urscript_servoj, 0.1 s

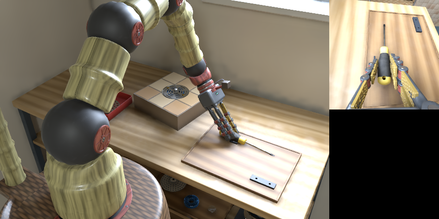R joints -10 51 26 71 -46 58 -49, 653 -59 41, -11 -65 -76, -99 -1 15, 31. Torso joints 323. Base. Camera -290 -450 849, 66 48 -57, 57 -82 -3
servoj([-0.1815, 0.8965, 0.4525, 1.2310, -0.8108, 1.0175, -0.8525])
rq_move(195)
set_torso([0.323])
set_base([0.000, 0.000, 0.0000])

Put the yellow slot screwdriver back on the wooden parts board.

servoj([-0.1801, 0.8911, 0.4567, 1.2374, -0.8145, 1.0020, -0.8547])
rq_move(165)
set_base([0.000, 0.000, 0.0001])
